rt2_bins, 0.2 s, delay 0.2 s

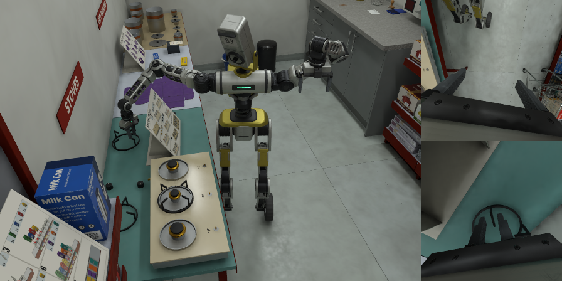R 108 -658 82, 0 0 -100, 86 -51 0, 26. L 330 311 490, 0 0 -100, 0 100 0, 110. Base. Camera 1722 -16 1285, -79 -9 -61, -6 100 -6

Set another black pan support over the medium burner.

0 128 128 118 128 128 128 195 128 128 128 128 128 128 0 128 128 128
